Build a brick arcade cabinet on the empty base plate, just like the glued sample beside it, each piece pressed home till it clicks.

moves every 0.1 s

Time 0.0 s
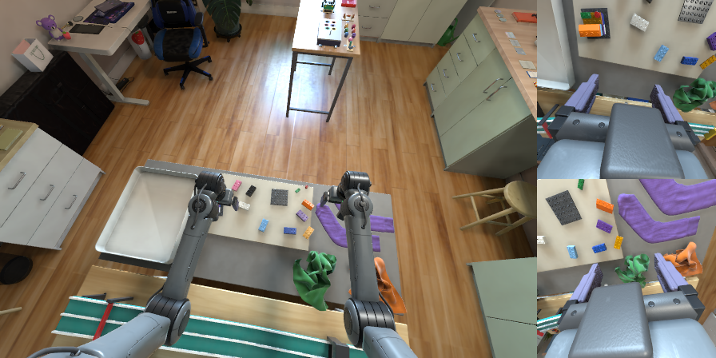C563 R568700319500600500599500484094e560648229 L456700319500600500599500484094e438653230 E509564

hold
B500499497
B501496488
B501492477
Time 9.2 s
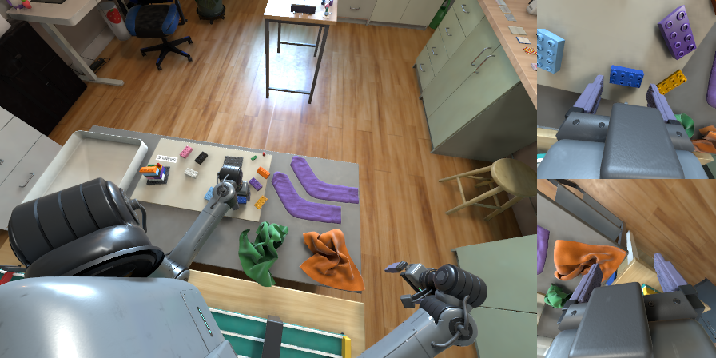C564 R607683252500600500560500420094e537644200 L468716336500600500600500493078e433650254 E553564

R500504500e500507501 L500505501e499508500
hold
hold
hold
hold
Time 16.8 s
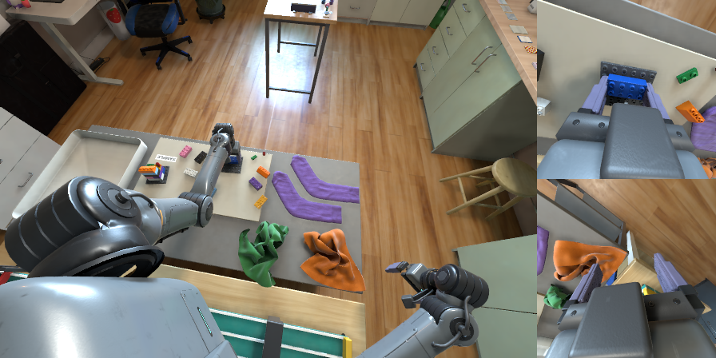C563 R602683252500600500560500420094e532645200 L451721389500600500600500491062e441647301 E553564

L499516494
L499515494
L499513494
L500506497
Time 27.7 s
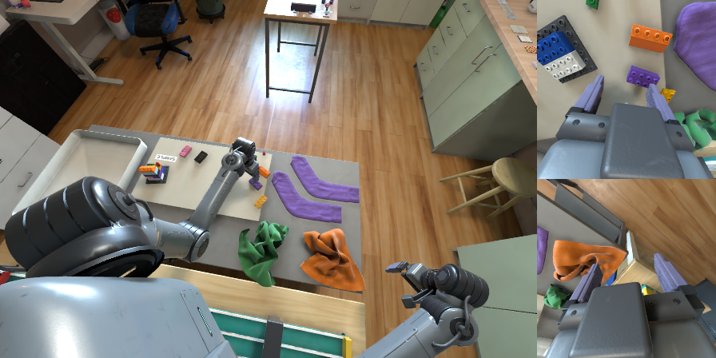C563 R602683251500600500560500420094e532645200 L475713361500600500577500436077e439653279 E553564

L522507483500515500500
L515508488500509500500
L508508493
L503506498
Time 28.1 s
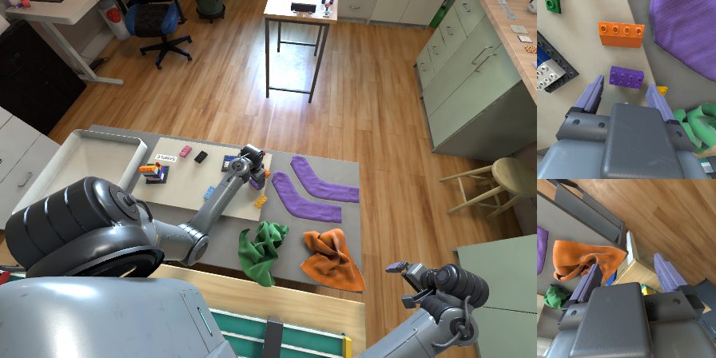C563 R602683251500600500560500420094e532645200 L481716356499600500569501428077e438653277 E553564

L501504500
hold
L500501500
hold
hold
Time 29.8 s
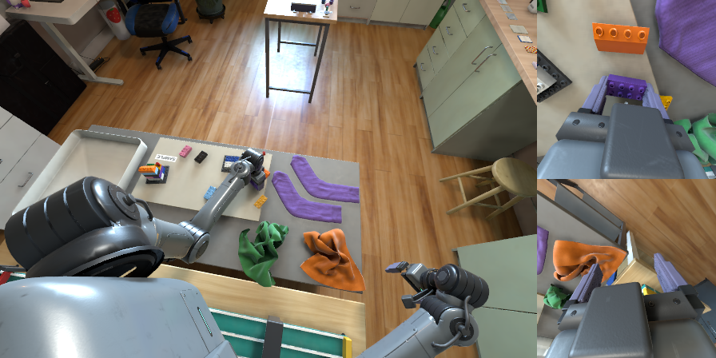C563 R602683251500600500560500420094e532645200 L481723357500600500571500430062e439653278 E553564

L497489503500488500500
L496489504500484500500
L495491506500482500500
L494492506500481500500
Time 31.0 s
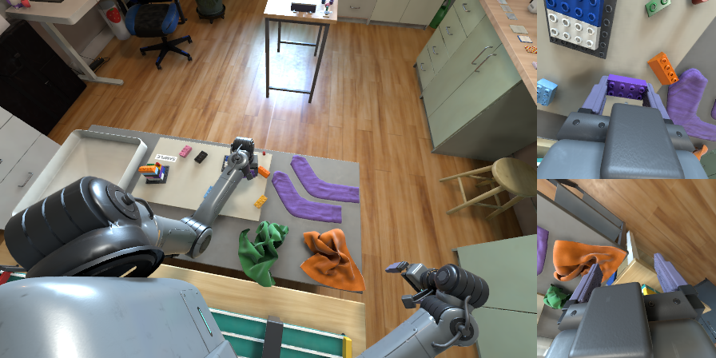C563 R602683251500600500560500420094e532645200 L472714366500600500600500507062e440652282 E553564

L493497508500481500500
L493497508500482500500
L492497508500482500500
L492498508500481500500
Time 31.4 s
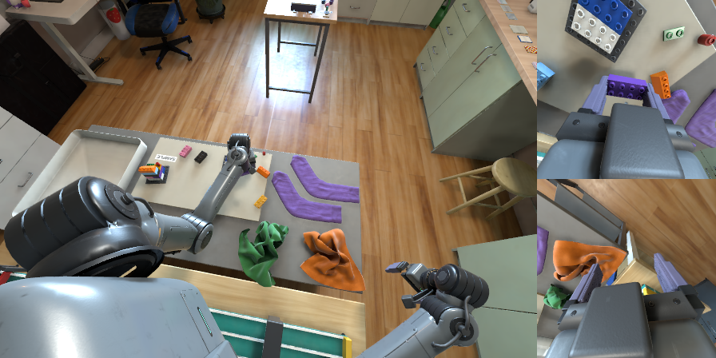C563 R602683251500600500560500420094e532645200 L469713369500600500593500536062e441652284 E553564

L492498508500481500500
L493498508500481500500
L493498508500481500500
L492499508500481500500
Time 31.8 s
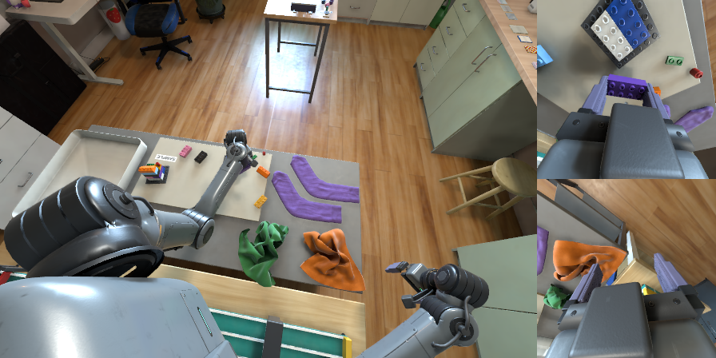C563 R602683251500600500560500420094e532645200 L466712373500600500579500561062e442651287 E553564

L492499508500481501500
L492499508500481501500
L492499508500481500500
L492499508500481500500
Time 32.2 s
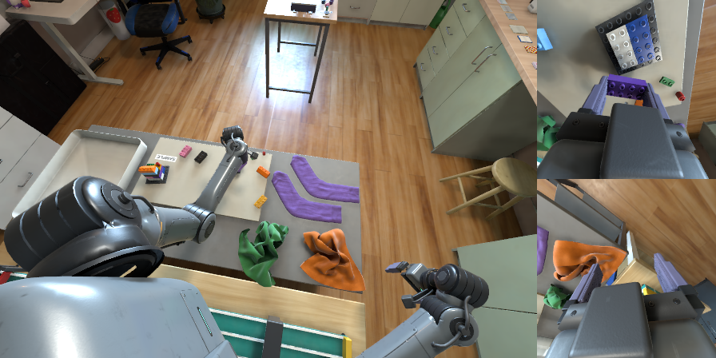C563 R602683251500600500560500420094e532645200 L462712376500600500557500582062e443650291 E553564

L492500508500482500500
L493500509501482500500
L493500508500481500500
L492501508500481500500
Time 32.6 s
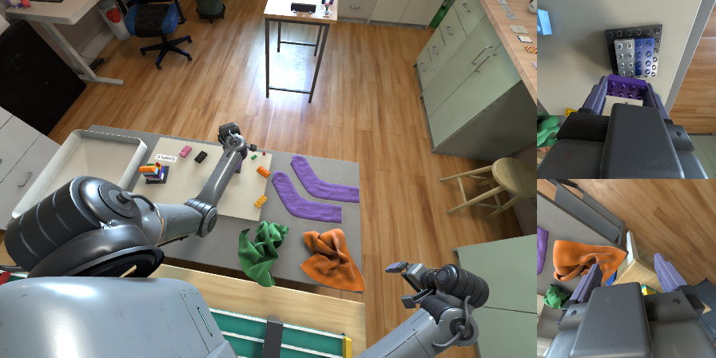C563 R602683251500600500560500420094e532645200 L459712380500600500535500594062e444649295 E553564

L492502509500482500500
L492503508500484500500
L492504508500487501500
L494505506500493501500
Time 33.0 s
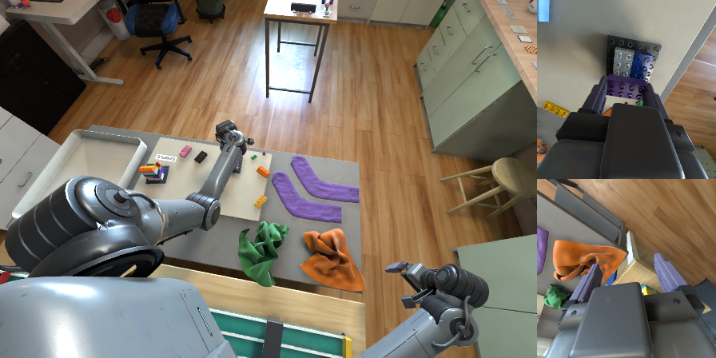C563 R602683251500600500560500420094e532645200 L455713384499600500509500600062e446647299 E553564

L497505504
L499505501
L499503500
hold
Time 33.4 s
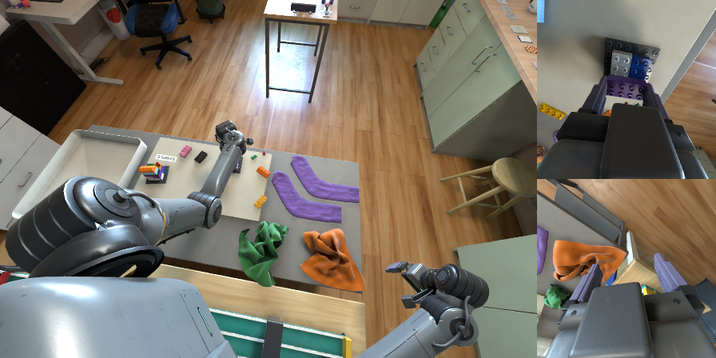C563 R602683251500600500560500420094e532645200 L455715384500600500509500600062e447647300 E553564

hold
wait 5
L500501500
L499501500
hold
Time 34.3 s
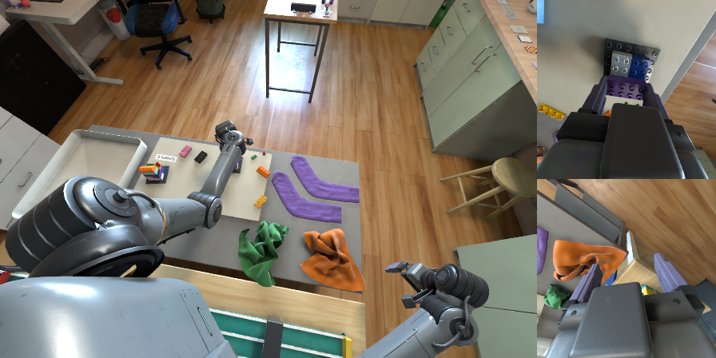C563 R602683251500600500560500420094e532645200 L454715384500600500509500600062e448647300 E553564

L499501501
L500502501
L500503500
L500506498
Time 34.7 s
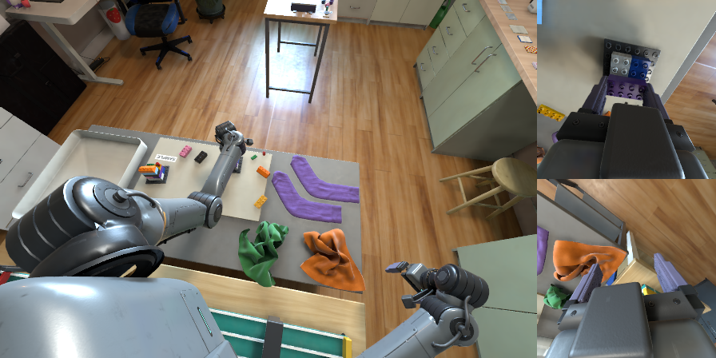C563 R602683251500600500560500420094e532645200 L454716385500600500509500600062e448647300 E553564

L500509496
L500513495
L500516494
L500515494500500500500
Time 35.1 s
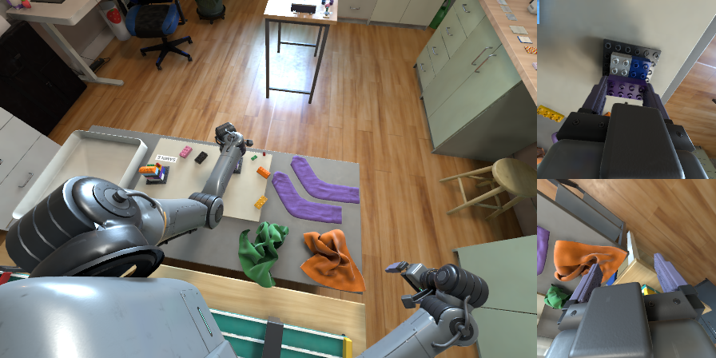C563 R602683252500600500560500420094e532645199 L454717384500600500509500600062e449647300 E553564

L500513494
L500506496
L500498499
L500497500
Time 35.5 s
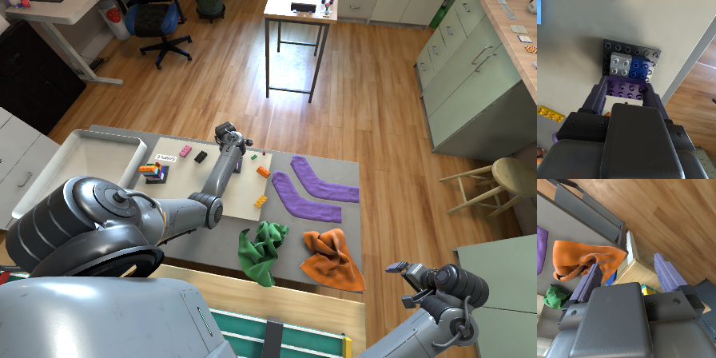C563 R602683251500600500560500420094e532645200 L454717384500600500509500600062e448647300 E553564

L500497501
hold
hold
L500500500
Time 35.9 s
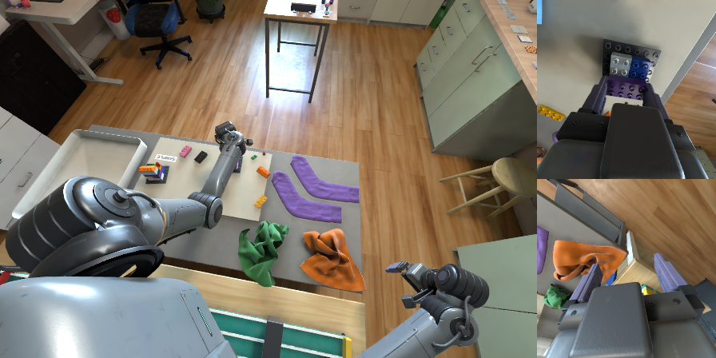C563 R602682251500600500560500420094e532645200 L454716384500600500509500600062e448647300 E553564

hold
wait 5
L499502501
L500504501500500500512
L500503500
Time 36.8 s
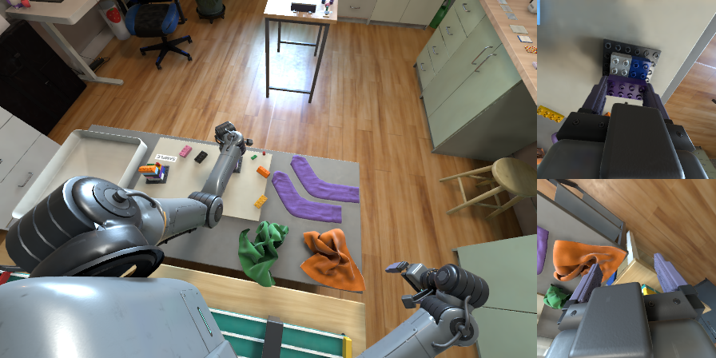C563 R602683251500600500560500420094e532645200 L454717385500600500509500600062e449646300 E553564

L500501499
hold
L500498500
L498487501
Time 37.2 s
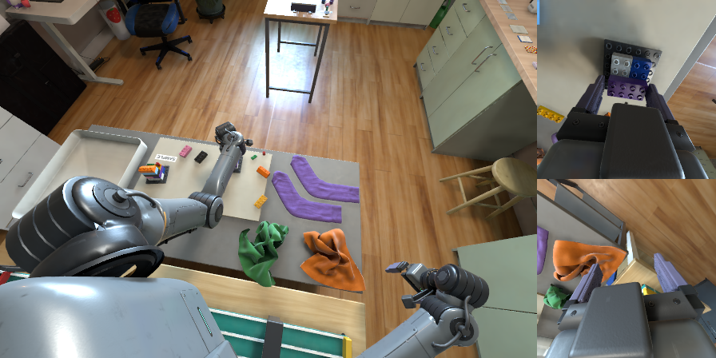C563 R602683251500600500560500420094e532645200 L454717385500600500509500600074e449646300 E553564

L493476502500501500500
L476478507500504500500
L458487511500507500503
L448493514500509500500
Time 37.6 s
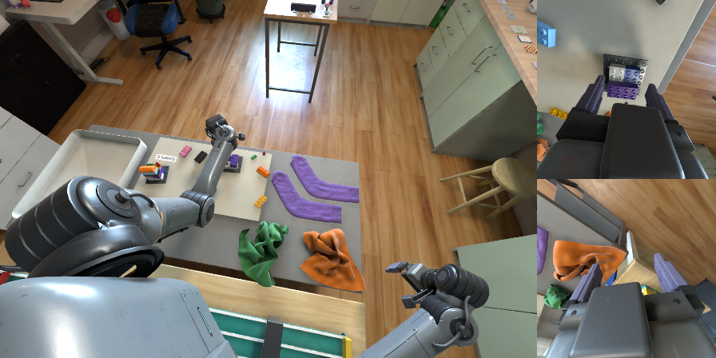C563 R602683251500600500560500420094e532645200 L444709387500600500515500599074e441647302 E553564

L447497514500509500500
L448500514500509500500
L448501514500510500500
L448502514500510500500
